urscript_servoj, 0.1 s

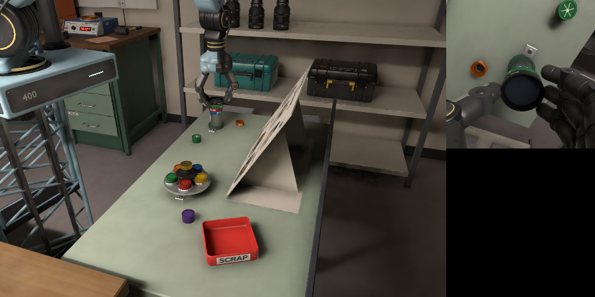R joints -39 41 25 115 -32 31 -127, 361 503 115, -1 0 -100, -84 -55 1, 55, tips 0 -38 175, 30 35 178, 0 41 178, -30 35 178. Torso joints 628. Camera 960 -489 553, -44 76 -49, 87 50 -1
servoj([-0.6777, 0.7157, 0.4368, 2.0106, -0.5604, 0.5405, -2.2119])
rq_move(163)
set_thumb([0.000, -0.038, 0.175])
set_index([0.030, 0.035, 0.178])
set_middle([0.000, 0.041, 0.178])
set_ring([-0.030, 0.035, 0.178])
set_torso([0.628])

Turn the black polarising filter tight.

servoj([-0.7602, 0.6943, 0.3341, 2.0112, -0.4386, 0.5152, -1.8727])
rq_move(190)
set_thumb([0.000, -0.030, 0.174])
set_index([0.030, 0.031, 0.177])
set_middle([0.000, 0.033, 0.177])
set_ring([-0.030, 0.031, 0.177])
